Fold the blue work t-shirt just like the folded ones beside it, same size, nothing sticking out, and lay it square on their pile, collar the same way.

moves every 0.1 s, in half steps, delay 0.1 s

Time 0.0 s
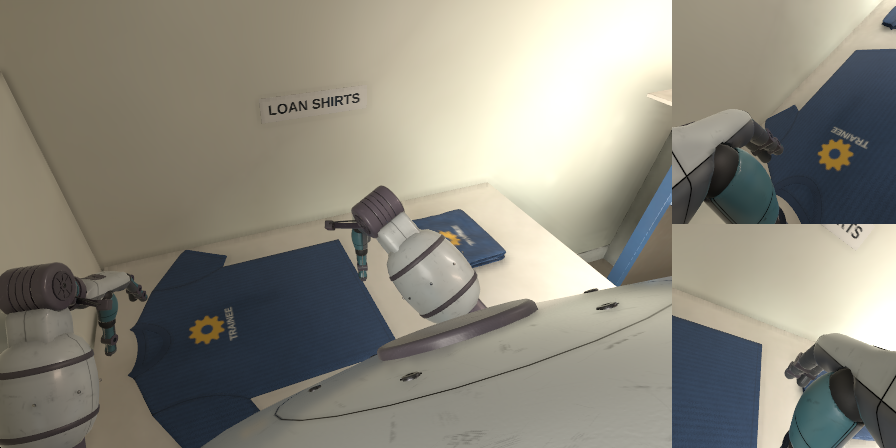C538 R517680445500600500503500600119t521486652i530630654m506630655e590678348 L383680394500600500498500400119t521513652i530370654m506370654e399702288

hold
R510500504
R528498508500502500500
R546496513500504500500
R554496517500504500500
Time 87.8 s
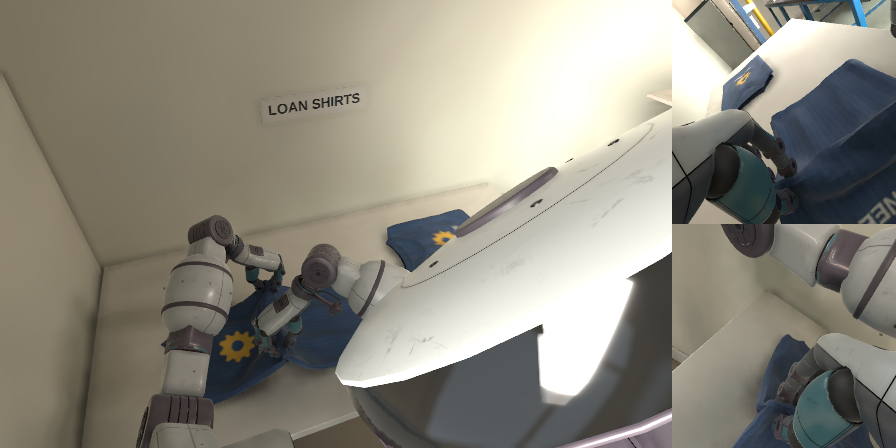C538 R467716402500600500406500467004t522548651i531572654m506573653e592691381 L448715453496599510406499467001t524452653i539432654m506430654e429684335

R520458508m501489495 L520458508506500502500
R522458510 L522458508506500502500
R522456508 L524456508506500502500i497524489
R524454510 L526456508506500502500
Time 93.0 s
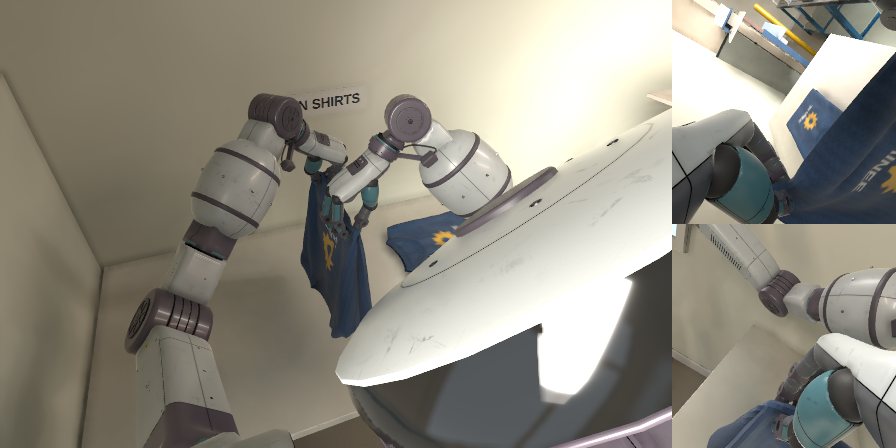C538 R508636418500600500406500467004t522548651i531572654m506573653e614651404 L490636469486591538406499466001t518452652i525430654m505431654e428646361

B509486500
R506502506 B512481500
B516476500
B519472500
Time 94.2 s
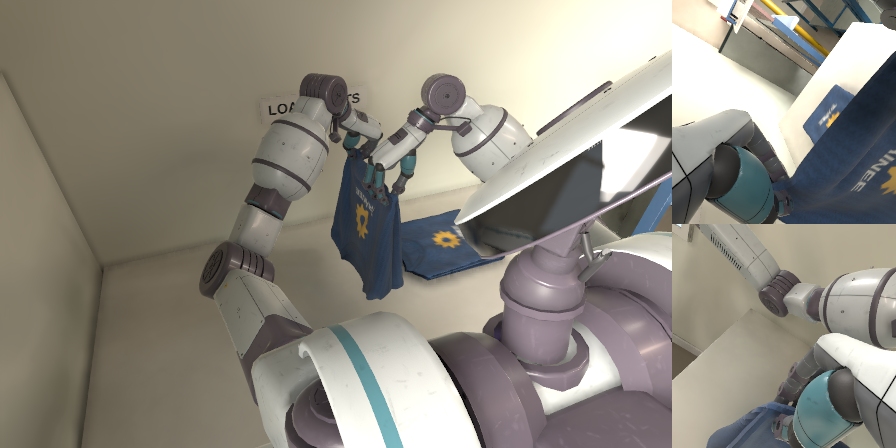C538 R533637451500600500406500467004t522548651i531572654m506573653e639651437 L514636502486591538406499466001t518452652i525430654m505431654e452646394

B519471500
B517475500
B514479500
B511483500
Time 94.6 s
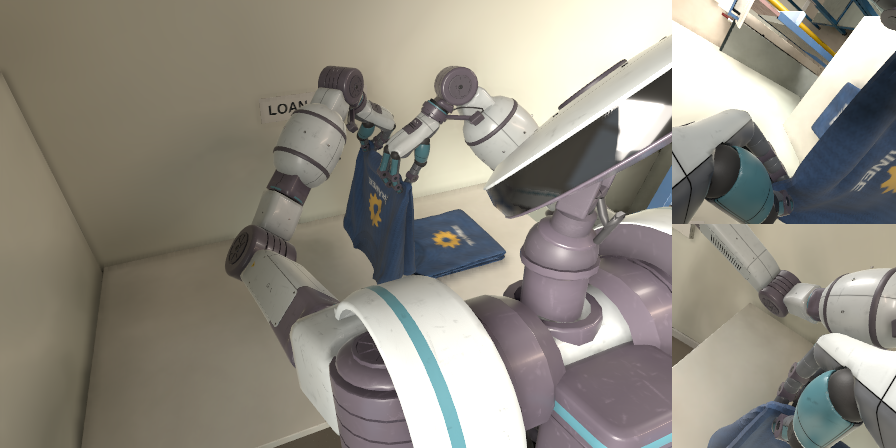C538 R542637463500600500406500467004t522548651i531572654m506573653e648651449 L523636514485591538406499466001t518452652i525430654m505431654e461646406

B507488500
B504494501
hold
hold
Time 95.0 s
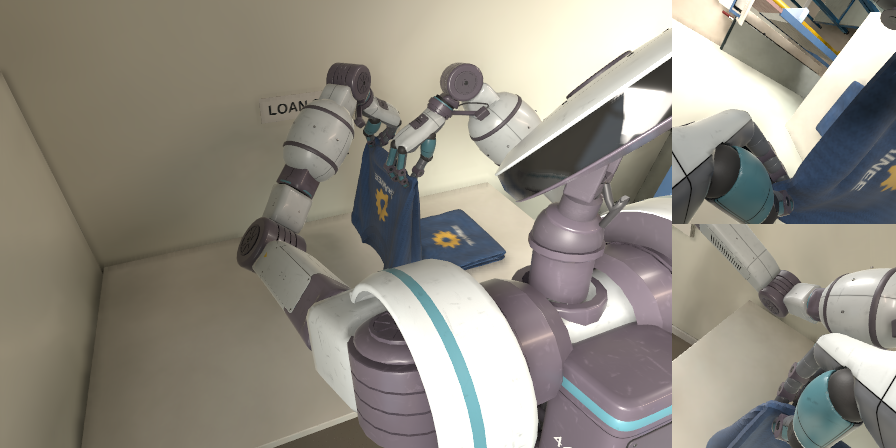C538 R546637469500600499406500467004t522548651i531572654m506573653e652651455 L527636520485591538406499466001t518452652i525430654m505431654e465646411

hold
hold
hold
hold
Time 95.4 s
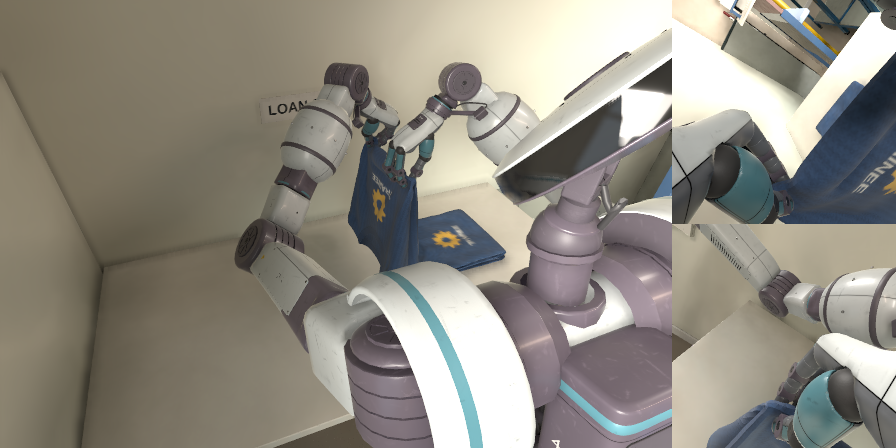C538 R545636468500600500406500466004t522548651i531572654m506573653e651651455 L526635519486591538406499466001t518452652i525430654m505431654e465646411

L498500500
R494500496 L494498496
R488500494 L488498494 B500498499
R484500494500498500500 L484500494500498500500 B500495497
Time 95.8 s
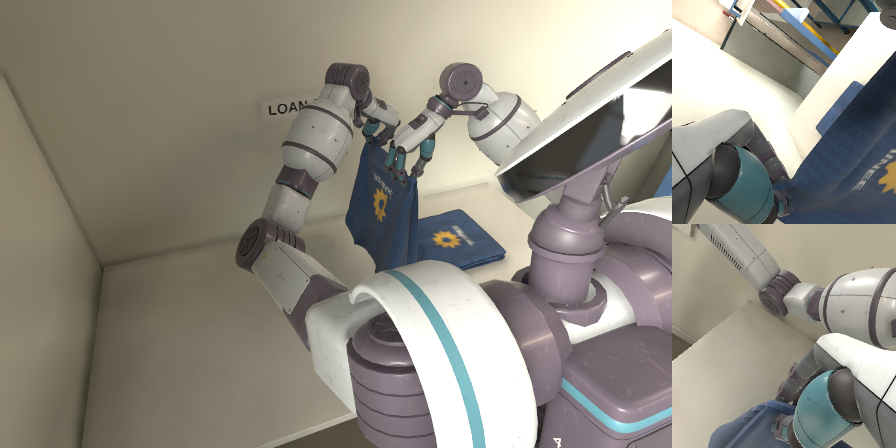C538 R545637468500600500406500467004t522548651i531572654m506573653e651651455 L526636519485591538406499466001t518452652i525430654m505431654e465646411

R484498494 L480502494 B500493496
R482500492 L478502492 B501491495
R476500490500498500500 L470500488500498500500 B501490495
R468500488 L464498487 B501489494
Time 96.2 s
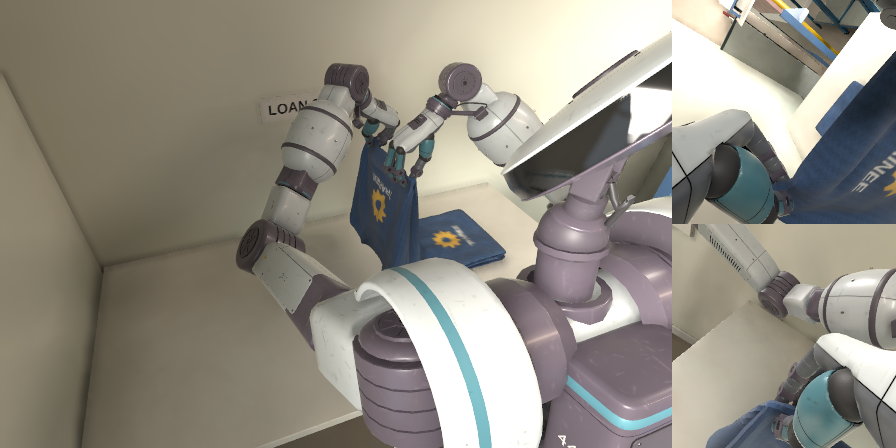C538 R545636468500600500406500467004t522548651i531572654m506573653e652651456 L526636519486591538406499466001t518452652i525430654m505431654e465647411

R462500487500496500500 L458498485500496500500 B501488494
R460498485 L456500485 B501486493
R460498485 L456500485500496500500 B501485492
R460500485500496502500 L454500483 B501485491
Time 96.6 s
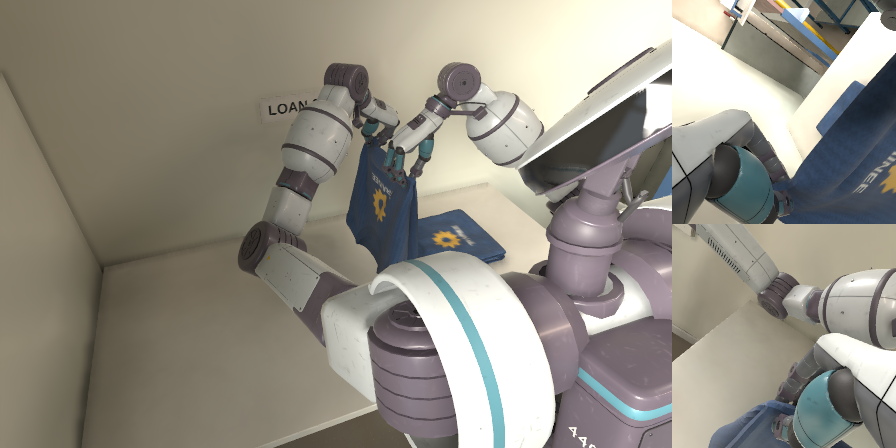C538 R544636468501600500406501466004t522548651i531572654m506573653e652651459 L526636519486591538406500466001t518452652i525430654m505431654e466648411

R458500485 L452500481500498500500 B501484491
R454500483500496500500 L448502481500496500500 B501484492
R454500481 L448500481 B501484492
R456500481500496500500 L448498481500496500500 B501484491
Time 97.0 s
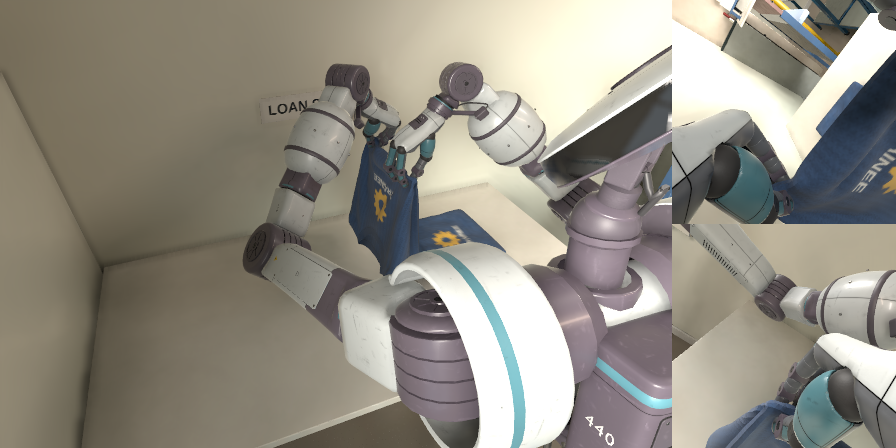C538 R545637468500600500406500467004t522548651i531572654m506573653e653651461 L527636519486591538406500466001t518452652i525430654m505431654e468650411

R456498483 L450500483498496500500 B501484491
R458498485500498502500 L454500483498496502500 B501484492
R460500485500496502500 L456498483 B501485492
R462500485 L456500483500498500500 B501486492
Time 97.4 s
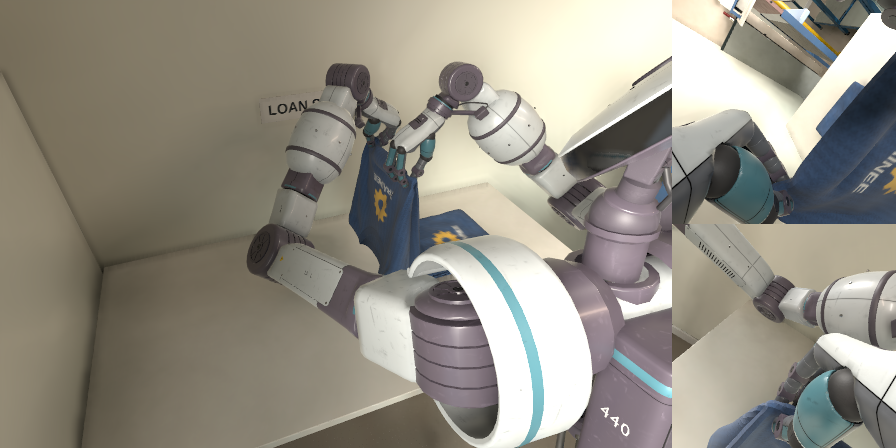C538 R545636468500600499406500467004t522548651i531572654m506573653e655650463 L527636519486591538406499466001t518452652i525430654m505431654e470650412

R464500485500498500500 L458500485500498500500 B501487493
R466500487502498500500 L460500487500496500500 B501489494
R470498490 L468498488 B501490495
R476498492500498500500 L474500490 B501491495
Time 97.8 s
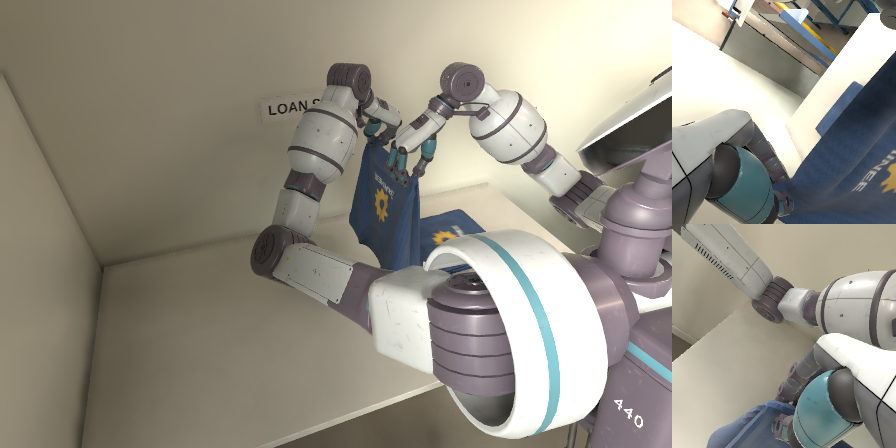C538 R546637468500600500406500467004t522548651i531572654m506573653e656650465 L527636519486591538406499466001t518452652i525430654m505431654e472651412

R482500492 L478500492 B500493496
R486500494 L484502494500498500500 B500495497
R490498494 L488500496 B500497498
R494498496
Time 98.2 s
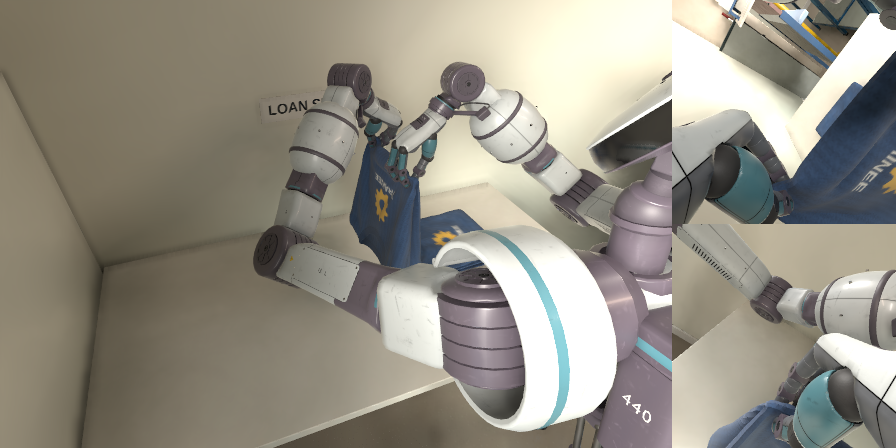C538 R546637468500600500405500467004t522548651i531572654m506573653e657649466 L528636519486591538406499466001t518452652i525430654m505431654e473651412

R496500498500498500500 L496500498 B500499500
R496500498 L494500498
R496500498 L494498498 B500498499
R492500498 L492498498 B500497498
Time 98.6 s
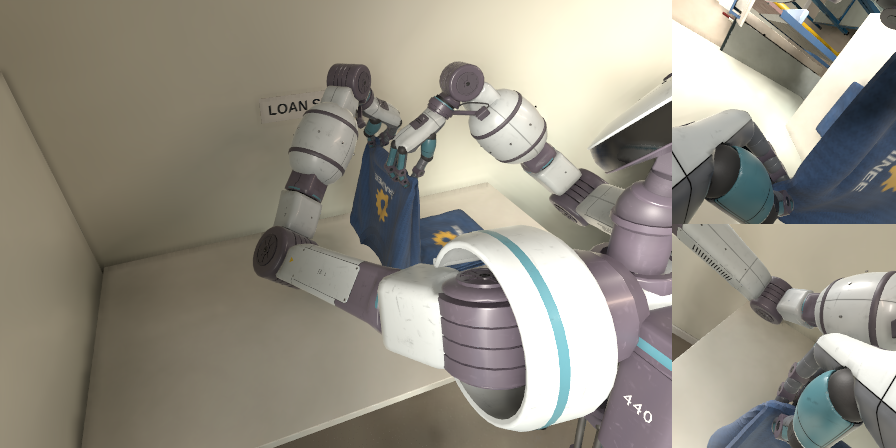C538 R546636468500600500406500467004t522548651i531572654m506573653e656649466 L527636519486591538406499466001t518452652i525430654m505431654e473651411

R490500496 L490500496 B501496498
R488498494 L486500494500498500500 B501495498
R484500494500498500500 L482500494 B500494497
R482500494 L480500492 B500493496
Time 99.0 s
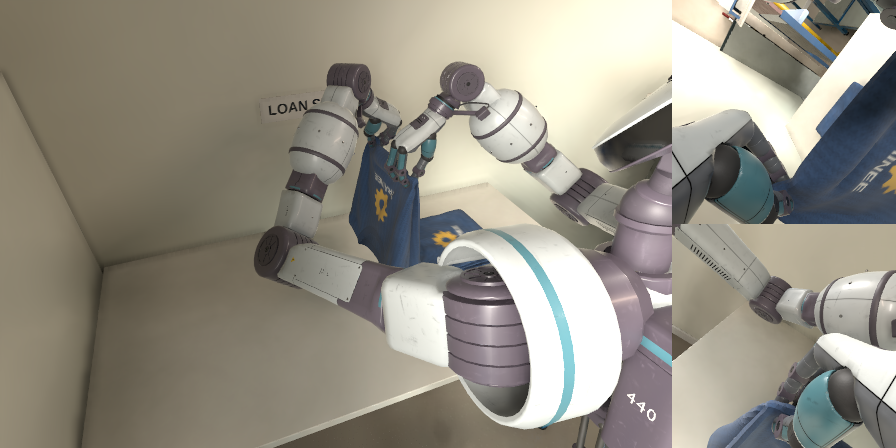C538 R546636468500600500406500467004t522548651i531572654m506573653e657649466 L527636519486591538406499466001t518452652i525430654m505431654e474651412

R482500492 L478498490500498500500 B501493496
R480498490500498502500 L476498490 B501492496
R476500490 L474500490 B500492496
R474500490500498500500 L472502490500498500500 B500491495
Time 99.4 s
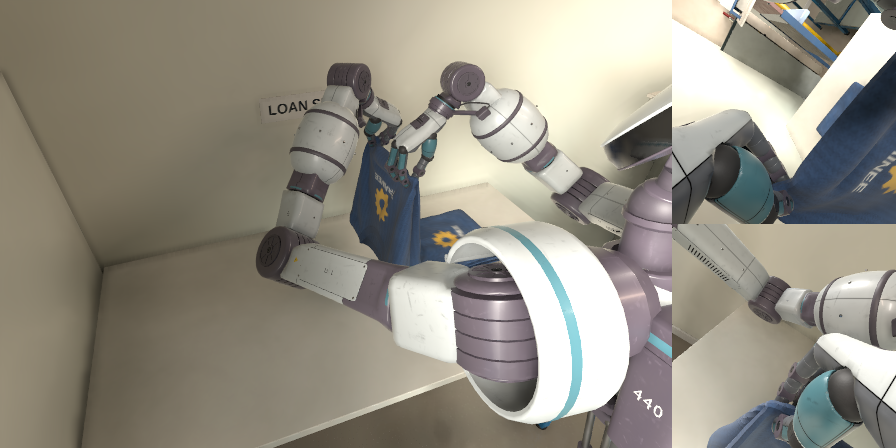C538 R546636468500600500406500467004t522548651i531572654m506573653e658649467 L528635519486591538406500466001t518452652i525430654m505431654e475651411

R474498490 L470500488 B501491495
R472498488500498500500 L468500488500498502500 B501490494
R472500488 L468500488 B501490494
R472500490500498500500 L468500488500498500500 B501489494
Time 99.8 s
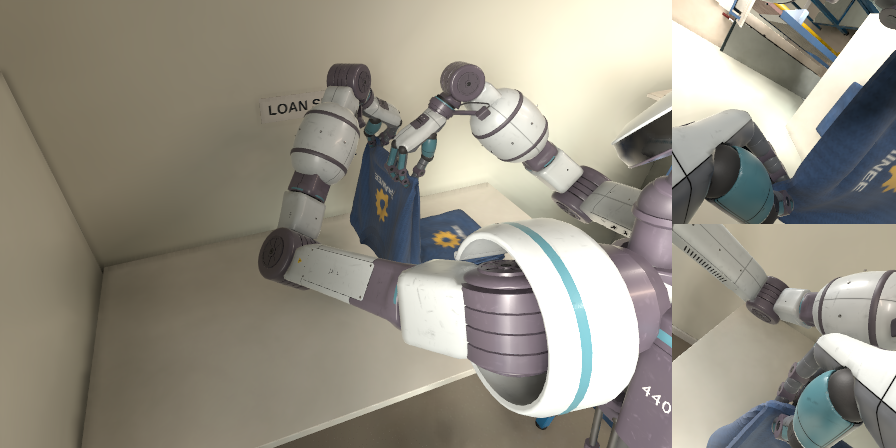C538 R546636468500600499405500467004t522548651i531572654m506573653e658648467 L528636519486591538406499467001t518452652i525430654m505431654e477651411

R470500490502496500500 L466498489500496500500 B501489495
R468500488 L466500489 B501489495
R470498486500498502500 L466500487500498500500 B500489494
R470498488 L464500487500498500500 B500489494
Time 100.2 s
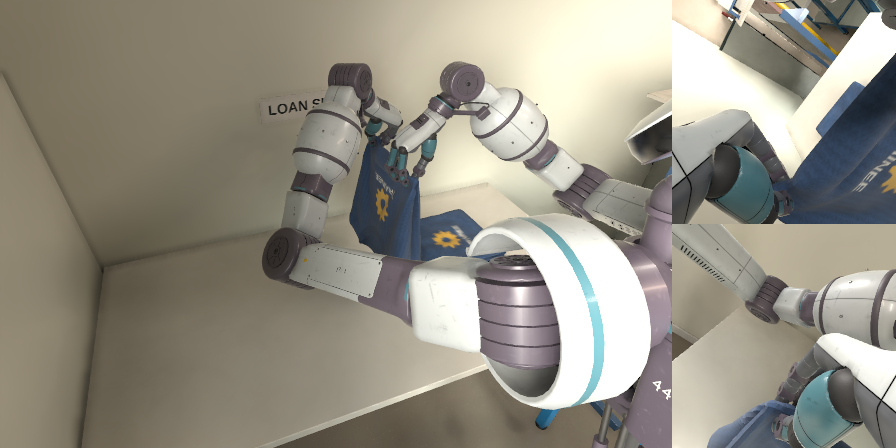C538 R546637469501600500406501467004t522548651i531572654m506573653e659647468 L528636520486591538406499467001t518452652i525430654m505431654e479651411

R472500488500498500500 L468500488500498500500 B501490494
R472500488 L468498488500498500500 B501490494
R470500490500498500500 L468500490 B501490495
R472500490500496500500 L468500488500498500500 B501490495
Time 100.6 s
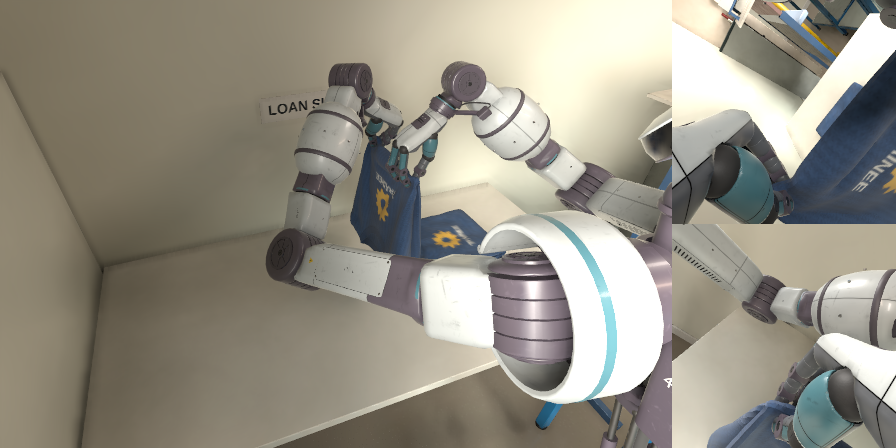C538 R547636468501600500405500468004t522548651i531572654m506573653e660646468 L528636520486591538406499467001t518452652i525430654m505431654e481651410

R476498490 L470498488500496500500 B501491495
R478498490 L474500490 B500491495
R478498490 L476500490 B500492496
R480500490500498502500 L478500490500498500500 B501493496
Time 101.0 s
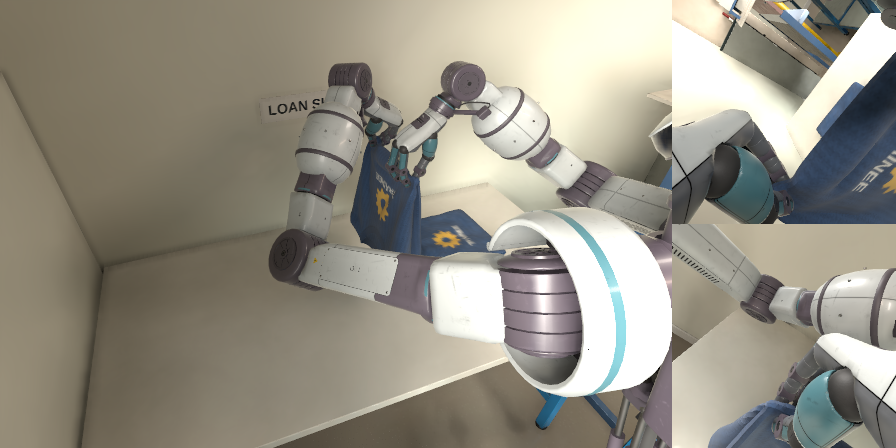C538 R547636469501600500405501467004t522548651i531572654m506573653e661645469 L528636520486591538406500467001t518452652i525430654m505431654e483651409

R480500492 L478500492 B501493496
R482502496500498500500 L480502494 B500494497
R486500496 L484500496 B500495498
R488498494 L488496494 B500496498
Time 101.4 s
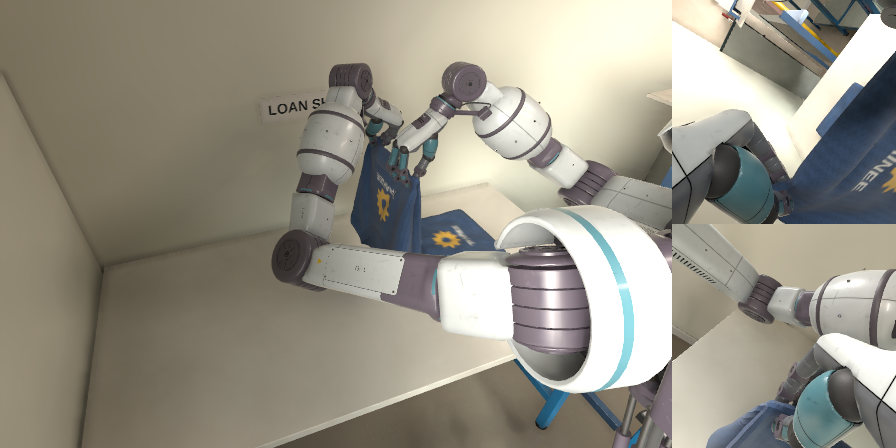C538 R547637469500600499406500467004t522548651i531572654m506573653e662645469 L529636520486591538406500467001t518452652i525430654m505431654e484651409

R490498494 L490498494500498500500 B500497498
R494500496 L492500498 B500498498
R496500498 L494500500 B501498499
hold
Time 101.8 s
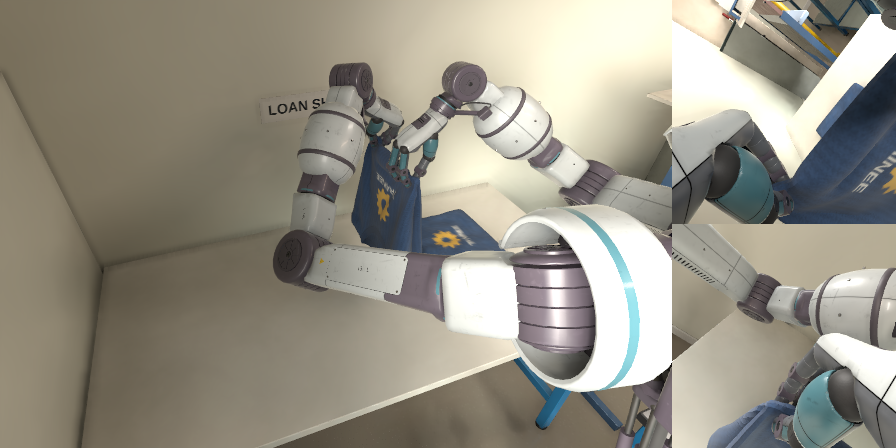C538 R547636468500600500405500468004t522548651i531572654m506573653e662644469 L529635520486591538406500467001t518452652i525430654m505431654e485651409

hold
hold
L500500498
hold
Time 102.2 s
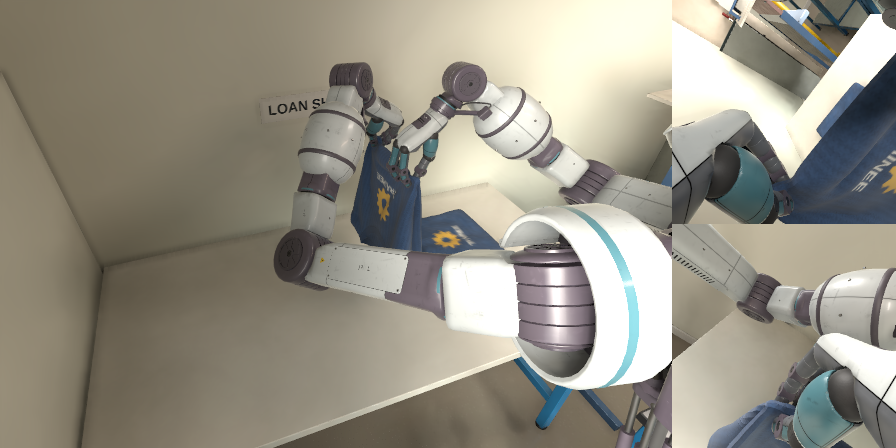C538 R547637469500600500405500468004t522548651i531572654m506573653e662644469 L529636520486591538406500467001t518452652i525430654m505431654e485651409

hold
hold
hold
hold
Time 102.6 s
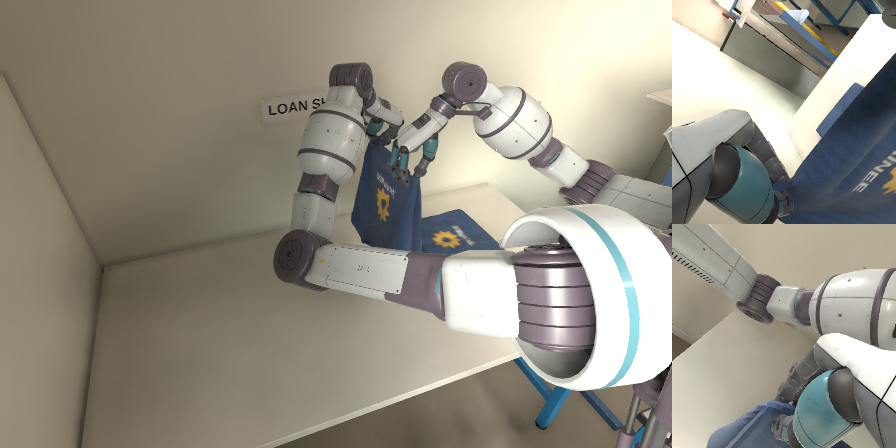C538 R547637469500600500405500468004t522548651i531572654m506573653e662644469 L529636520486591538406500467001t518452652i525430654m505431654e485651409

hold
hold
hold
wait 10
R504504510e510492504 L502504510
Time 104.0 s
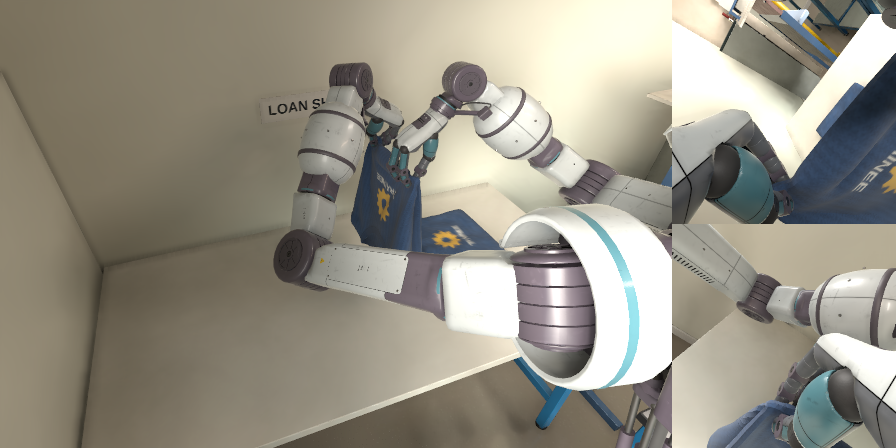C538 R547637469500600500405500468004t522548651i531572654m506573653e662644469 L529636520486591538406500467001t518452652i525430654m505431654e485651409

R508508520500498500500e520484508 L504506520
R510510528e528478512 L506508524500498500500
R512510530500498500500e524484508 L510510526
R514510526 L510512524502498498500
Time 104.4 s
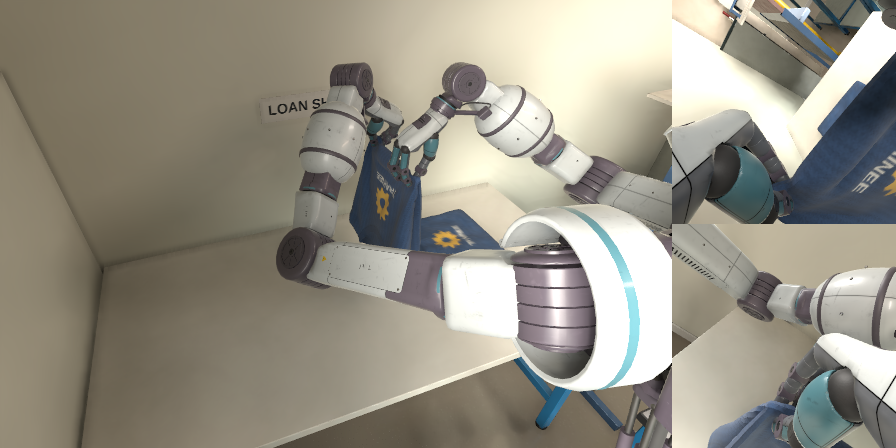C538 R548638472500600500406500467004t522548651i531572654m506573653e666641470 L530637523486592538406500466001t518452652i525430654m505431654e487651411

R514512524500498502500 L508510522
R514516522500496500500 L510514520502498500500
R514518522 L512516520502498500500
R516518520500498500500 L514518520500498500500
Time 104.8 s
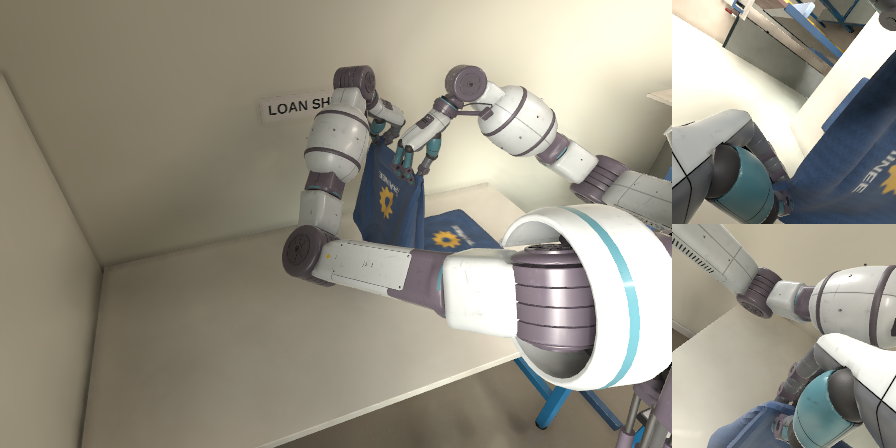C538 R551641478500600500406500465004t522548651i531572654m506573653e669642470 L532640528486591538406501465001t518452652i525430654m505431654e489652414

R518520516500498502500 L516522516
R520522514 L522522514500498502500
R524526512500500502500 L524526510
R526528510500500504500 L526528510498498502500
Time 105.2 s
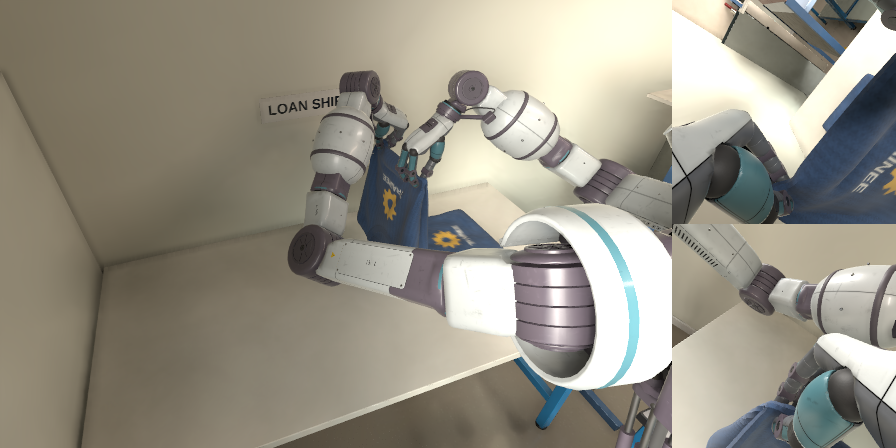C538 R555645481499600500407499464004t522548651i531572654m506573653e673645470 L535644532485592538407500464001t518452652i525430654m505431654e492653416

R526530510 L526530510
R528530512498500502500 L528528512498498502500
R530530512498500502500 L528530512
R530528514498500504500e524536486 L530530514498500502500
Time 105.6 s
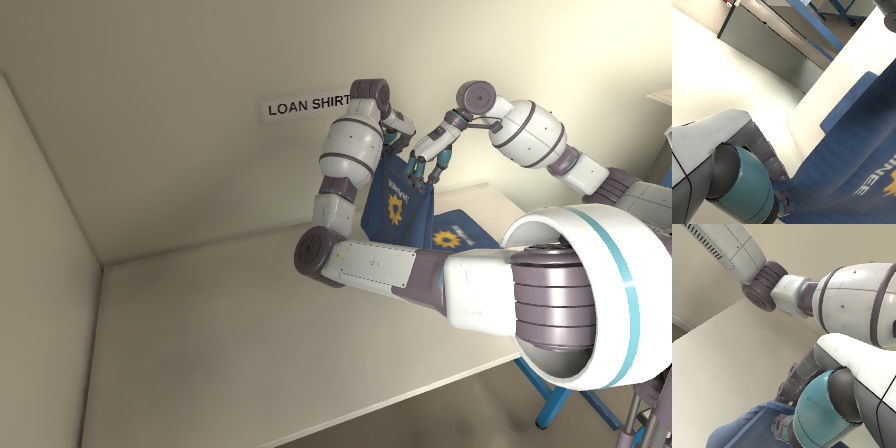C538 R561652483497600499407497464004t522548651i531572654m506573653e679650468 L541651534484592536407498463001t518452652i525430654m505431654e495656417

R530530514498500504500e522538482 L532530512498500504500
R532532512 L532530512498498504500
R532528514500500502500 L532528514
R534532511498500504500 L534532511498498502500
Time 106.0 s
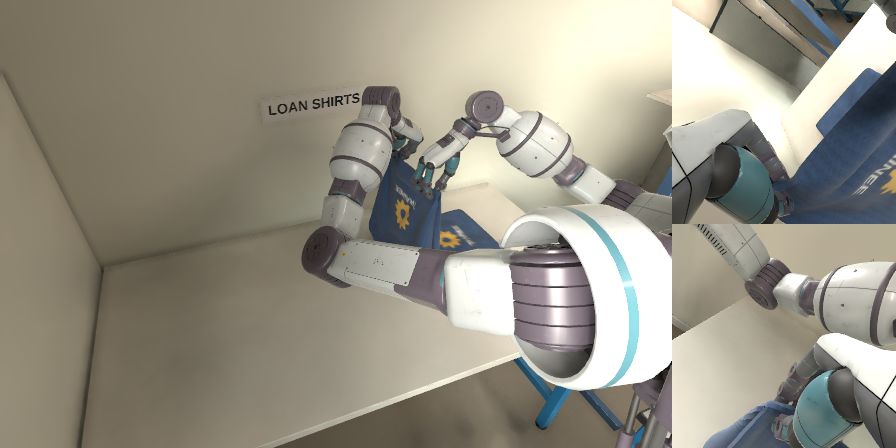C538 R567658486495600498407494464004t522548651i531572654m506573653e685657464 L548657537482592534408496462001t518452652i525430654m505431654e499658420

R534534511498500504500 L536532511498498504500
R536530515500500504500 L536530513498498504500
R536532515498500504500 L536532513
R536534513 L536534513498500502500
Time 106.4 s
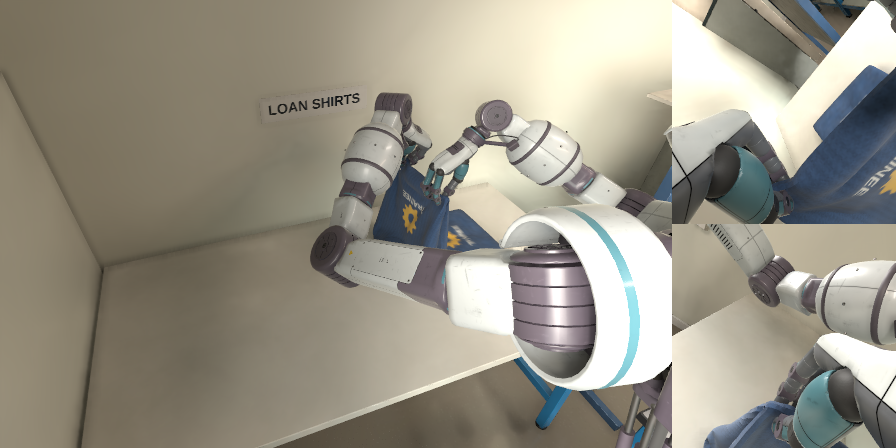C538 R575665489492600497407491464004t522548651i531572654m506573653e693662461 L555664540479592532408493461001t518452652i525430654m505431654e504660422

R536534513498500502500 L536534513498500504500
R536532515500500504500 L536532513498498504500
R538534513498500504500 L538532513
R538534513498500504500 L538534513498498502500
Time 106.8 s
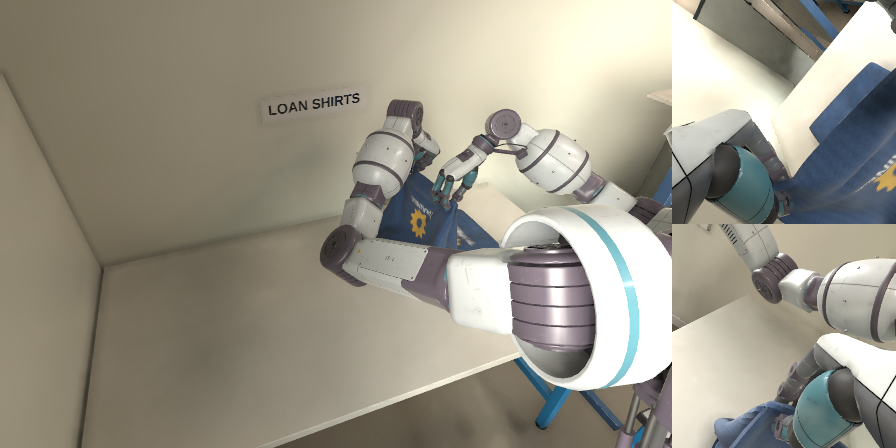C538 R582673492489599496407489464004t522548651i531572654m506573653e700666457 L563671543477592530409490460001t518452652i525430654m505431654e509662425

R538534515500500504500 L536532513498498504500
R536534515498500504500 L538532513498498504500
R536534513498500504500 L536534515498498504500
R536534513498498504500 L538534515496498504500
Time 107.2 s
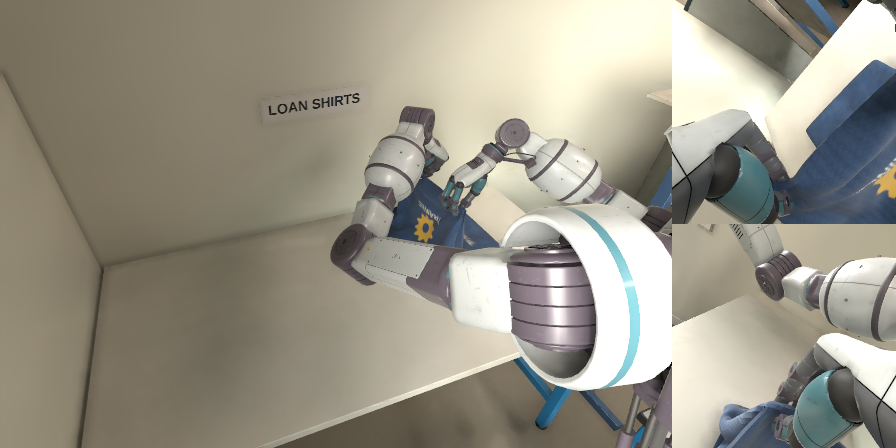C538 R591680495486599495408485465004t522548651i531572654m506573653e706670453 L571679546474592528410487459001t518452652i525430654m505431654e516664429

R538534515500500504500 L536534513
R538534515498500504500 L538532513498500504500
R536534513498500504500 L536534513498498504500
R534532513498500504500 L538530515498498504500
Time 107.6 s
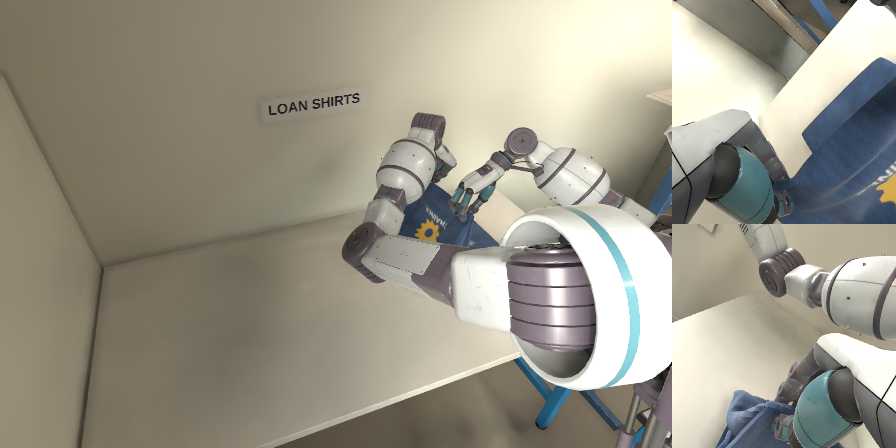C538 R599687498483598494408482464004t522548651i531572654m506573653e712673448 L578686549471592525410484459001t518452652i525430654m505431654e522665432

R536534513500500504500 L534532513498498504500
R534532513500500504500 L536532513498500504500
R534534513498500504500 L534532513496498504500
R534530515498500504500 L534530513
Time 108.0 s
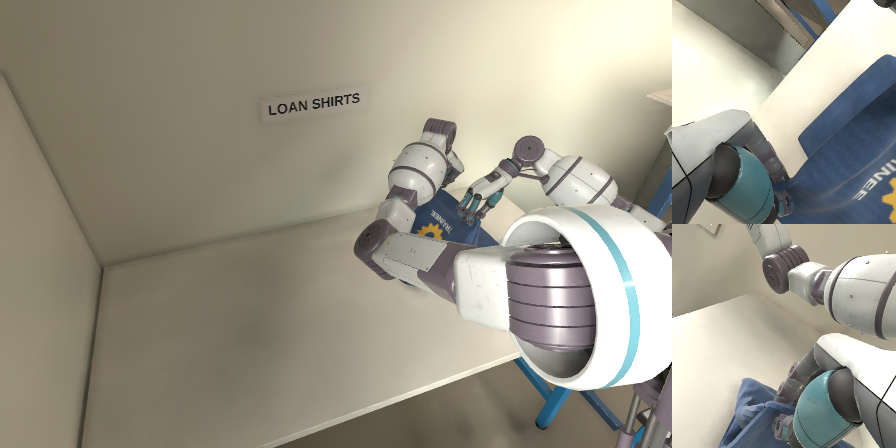C538 R606695501480598493409479465004t522548651i531572654m506573653e717676444 L586694552468592523411480458001t518452652i525430654m505431654e530666435

R534530513498500504500 L534530513498498502500
R532532512498500504500 L532532514498500504500
R532530514500500504500 L532528514498500504500
R532528514500500504500 L532526512498498502500
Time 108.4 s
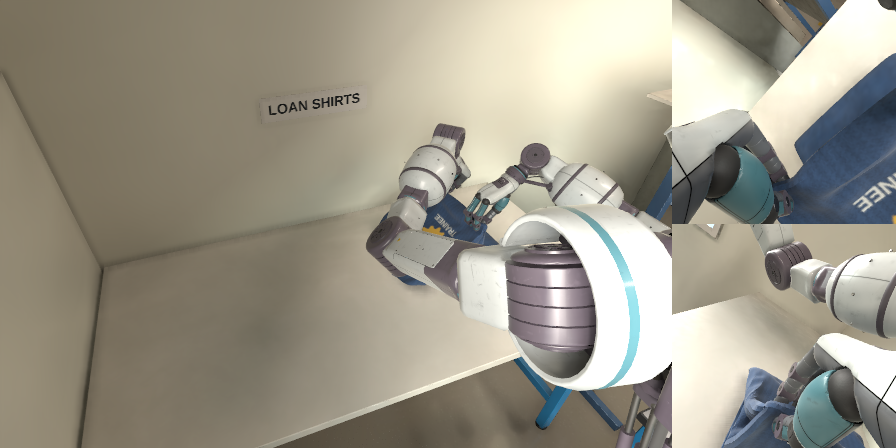C538 R613701504476597491410475465004t522548651i531572654m506573653e720678441 L593700555466592520412477458001t518452652i525430654m505431654e537666438

R532528512498500504500 L532528512496498502500
R530528512498500504500 L530526512496500504500
R530526514 L530524514496500504500
R528526512498500502500 L528524512
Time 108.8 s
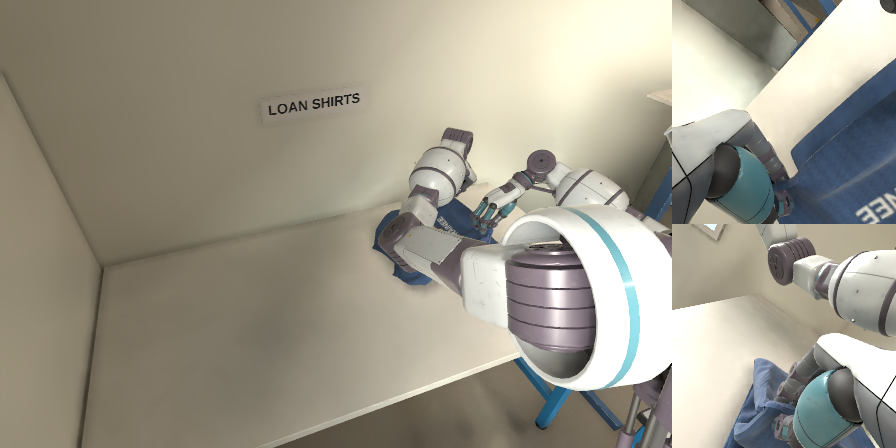C538 R620707506473596491411472465004t522548651i531572654m506573654e723680438 L600706557464592517413474458001t518452652i525430654m505431654e545665442

R526524512498500504500e512500494 L528524512498498502500
R524524510500500504500 L524524510498498504500
R526522512500500504500 L526522510498500502500
R526520510 L524520510498500502500
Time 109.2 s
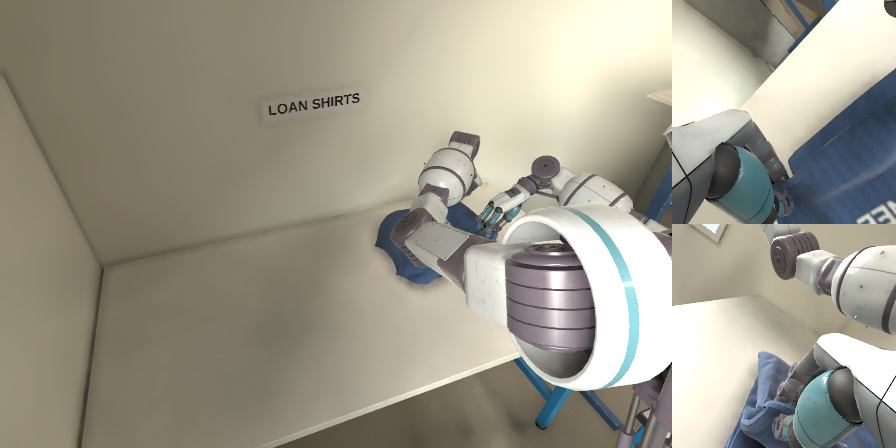C538 R626713509471595490411469465004t522548651i531572654m506573654e725680437 L606712560462591515414471457001t518452652i525430654m505431654e553664444

R524520510498500502500 L524520510496498502500
R522520510498500502500 L522518510
R520520508500500502500 L522518510498500502500
R518518506500500502500 L518518508498500504500
